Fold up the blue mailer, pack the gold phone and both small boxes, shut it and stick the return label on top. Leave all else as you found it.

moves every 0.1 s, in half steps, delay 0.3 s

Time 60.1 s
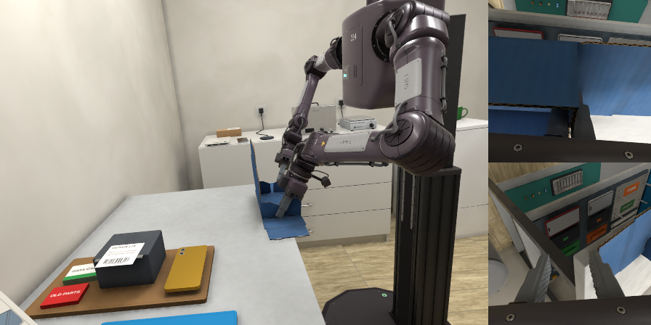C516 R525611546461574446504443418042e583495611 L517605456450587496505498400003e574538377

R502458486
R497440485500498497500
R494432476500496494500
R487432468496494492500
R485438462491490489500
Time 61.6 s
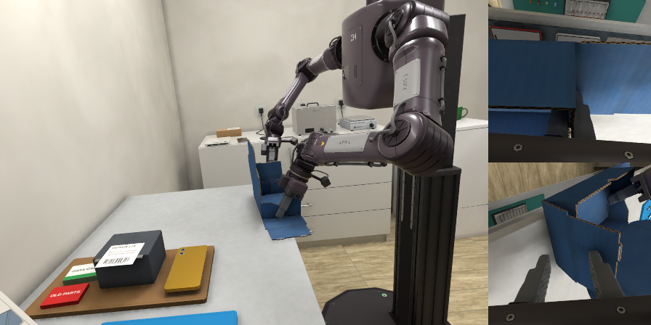C516 R516588516484560422504421439042e572497608 L517605456450586494506497400003e574538377

R499520476523500501500
R500514487533500501500
R501512490539500504500
R501514490539500504500e458494478
R502514491540500502500e449494470
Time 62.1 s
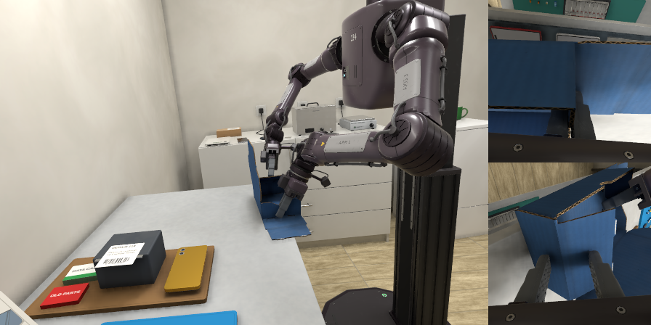C516 R515592504484563424504424435042e563501604 L517605456450586494506497400003e574538377

R501516493540500502497e444498464
R502516494540500502500
R501514496540500502500
R501514498540500502492
R500516500540500502490
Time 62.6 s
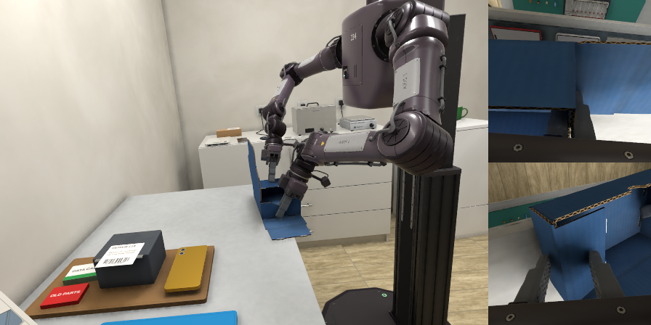C516 R515595503482586452505452412042e552499598 L517605456450586494506497400003e573537377

R501518498537500502500
R501520498533498501490e446506421
R500524503523500501500e465506442
R502526504512500502490
R501520508504500501500
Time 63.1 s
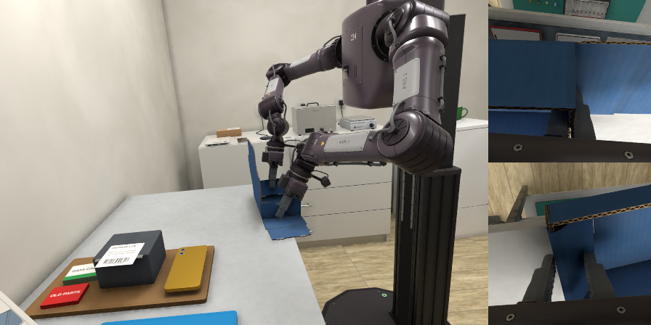C516 R515598504480597484506485401031e535500581 L517605456450586494506497400003e573537377

R501520511501500498490 L501518498
R501520511501500498490
R501520511504500498490
R502520510
hold
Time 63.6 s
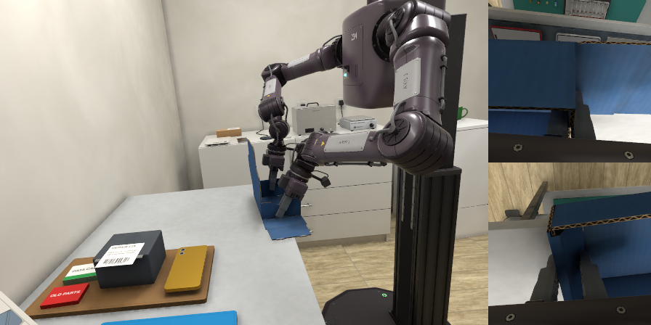C516 R515600505479598497507499400021e531500574 L516605456450586495506497400003e573537377

hold
R499500502500500500500
hold
hold
hold
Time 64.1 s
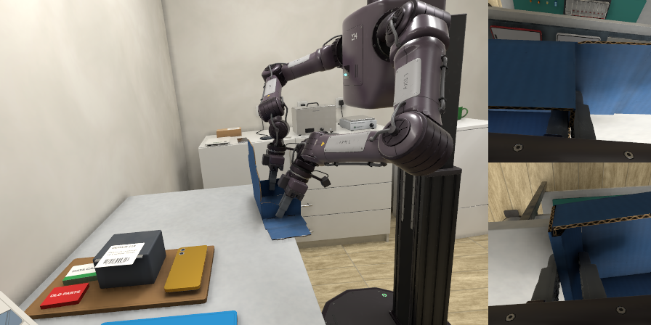C516 R515600505479598497507498400019e531500575 L516605456450586495506497400003e573538377

R501500498500500500500
hold
hold
hold
R501500498500500500510
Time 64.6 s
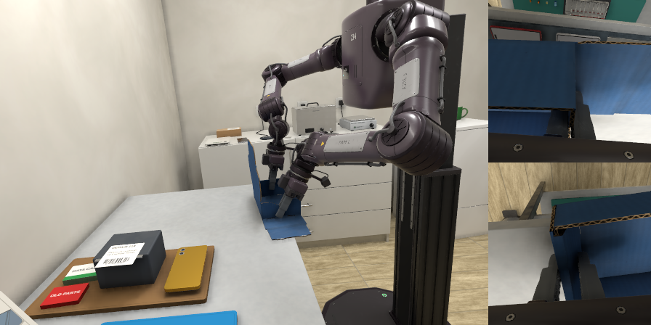C516 R515600505479598496507497400018e532500576 L516605456450586494506497400003e573537377

R501500498500500500505
hold
hold
R500506503
R500522506503502500497
R502536510506502500500
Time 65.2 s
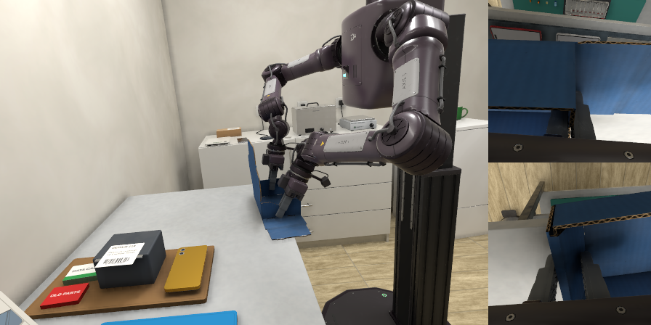C516 R515600505479598495507497400028e532500576 L516605456450586494506497400003e573537377

R504530508506500500490
R502522510504500498490
R502520510504502498490
R502520507504502498491
R502520507504500498491
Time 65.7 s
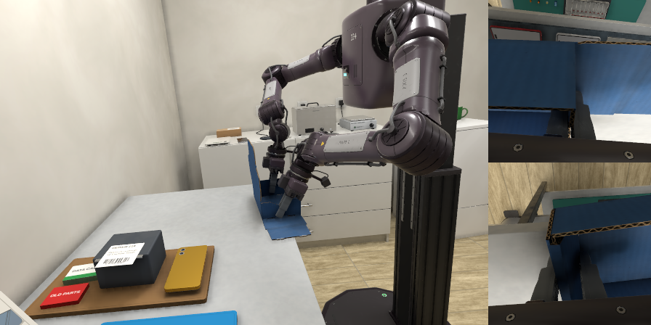C516 R515602505478598497507499400019e532502574 L516605456450586495506497400003e573537377

R502520507504500498491
hold
R502520507504502498492
R502520504503502497493
R503518500501502498495
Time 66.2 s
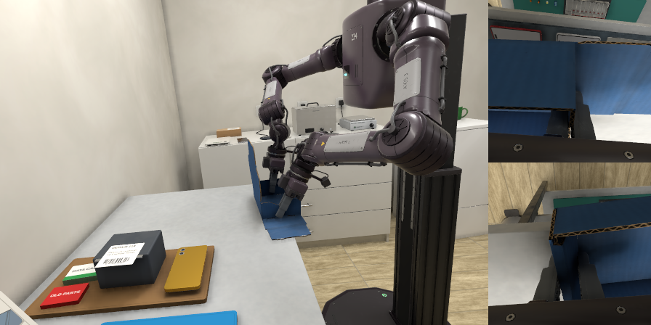C516 R515602505478598497507499400015e532502575 L516605456450586495506497400003e573537377

R503516500501504498495
R503516500498504499495
hold
hold
R503524500
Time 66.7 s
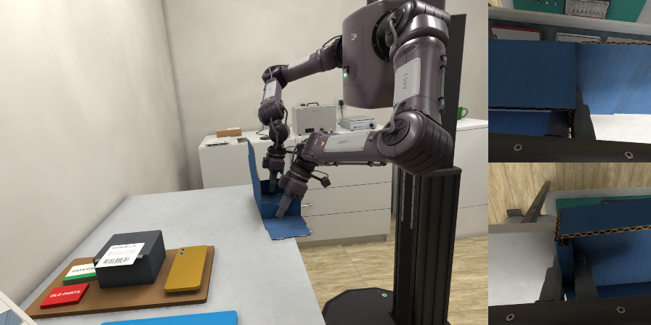C516 R515603506479598499508500400009e531502574 L516605456450586494506497400003e573537377

R503532500
hold
R503534500
R503534500500504497500
hold
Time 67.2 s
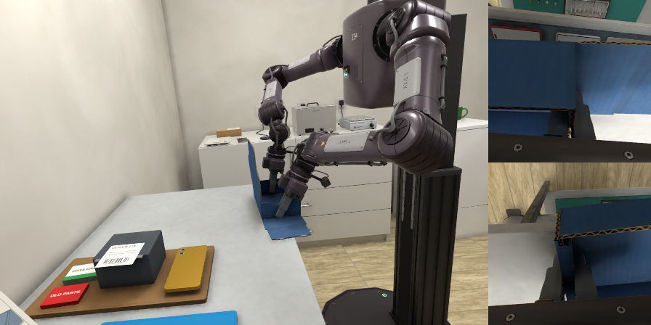C516 R515603506478598498508500400009e532502574 L516605456450586494506497400003e573537377

hold
R503526500 L501516498496502499510
R503518500 L501514498496502499514
L501510498
L501506498496502499519
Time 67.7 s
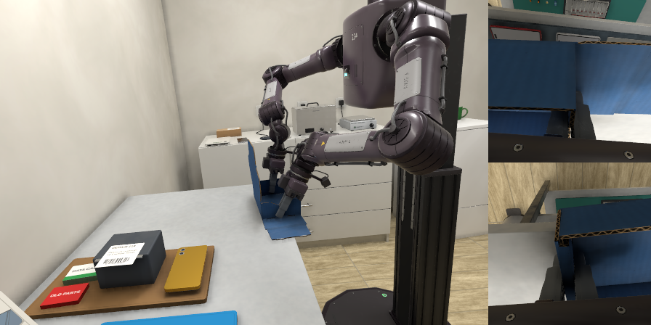C516 R515603506478598499508500400009e532503574 L516605456450586494506497400003e573537377

L502504507
L501500511501502498504
L502488513502500501500
L505470509502498504503
L504446498501494508500
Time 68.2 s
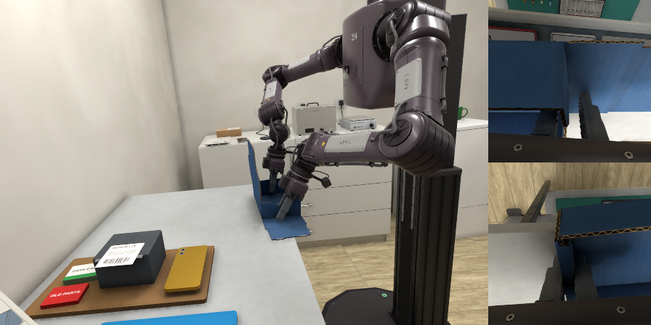C516 R515603506478598499508501400009e532503575 L517605454450586492506494400022e573538377

L509436489502492510500
L512456476510494506500
L515484463518498500506
L516500450528500498500
L519508440534502494503
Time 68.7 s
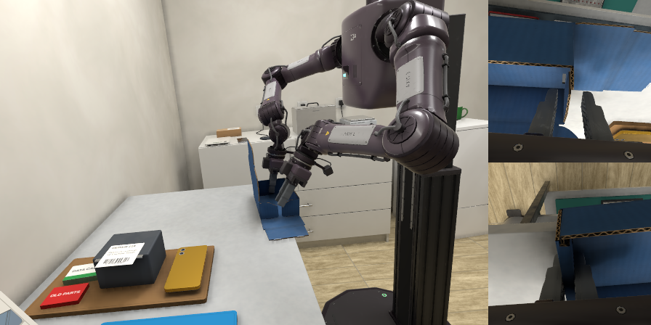C516 R515603506479598499507500400009e532503574 L518593455445583492510498401026e575536375

L521508434536502494500
L524510434536502494503
L524520431535502496500
L525532427537504497503
L525540424535504498500
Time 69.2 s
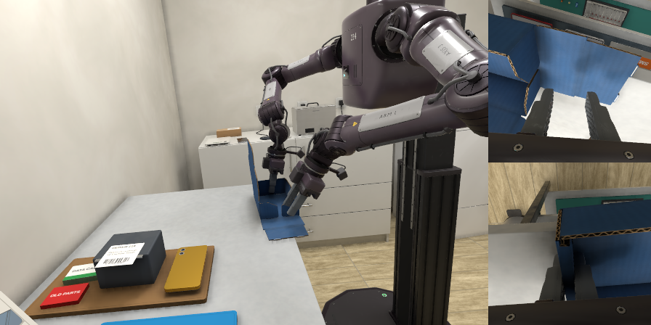C516 R515603506479598499507500400009e531503574 L524593439449584517510525404038e590518358

L522540427530504499500
L519530446523502498500
L513518466516502500500
L507508485
hold
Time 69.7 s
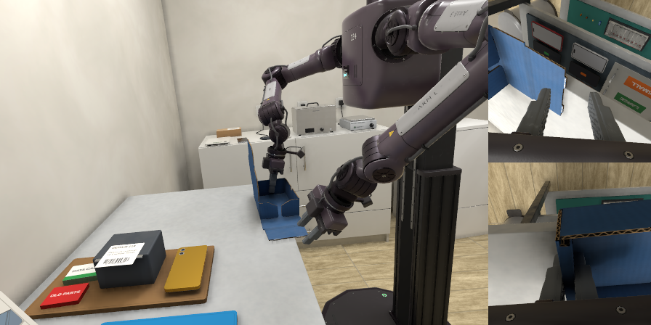C516 R515603506479598499507500400009e532503574 L530602419452577543509553415041e597494351

hold
hold
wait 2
L497500503
hold
hold
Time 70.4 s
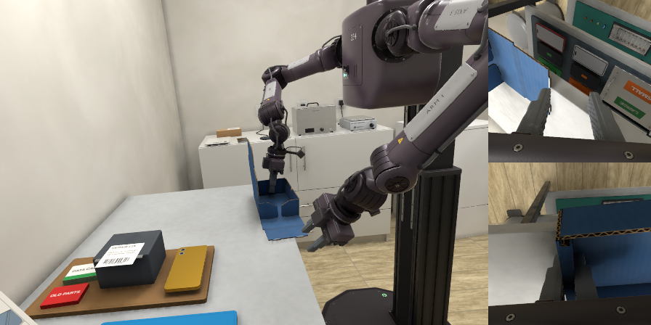C516 R515603506479598499507501400009e531503574 L531604416452574547508557418041e597492351

L502500501
hold
L502502501501500498500
L497516503
L493532505500502500500
L492546509500504500500
L491550511500504500500
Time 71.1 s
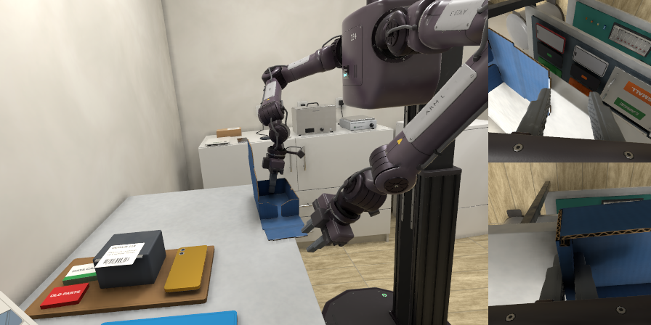C516 R515603506479598499507500400009e531503574 L531604416452574547508557418041e597493351

L493536520
L497514526
L499484523
L498460514
L496442515500502497500
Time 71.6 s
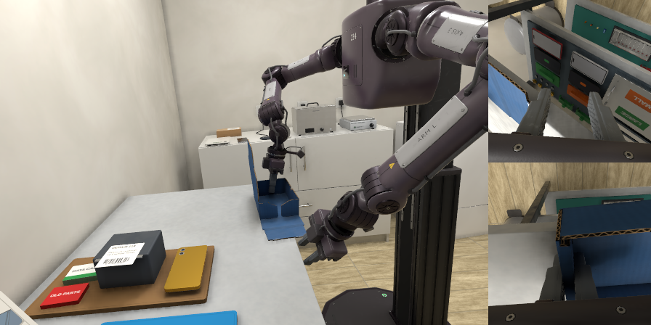C516 R515603506479598499507501400009e531503574 L529615420454574549506558419041e597505353

L493434523502504494500
L488432529506508492500
L485436537511510491500
L480444546517510489500
L477452552523510488500
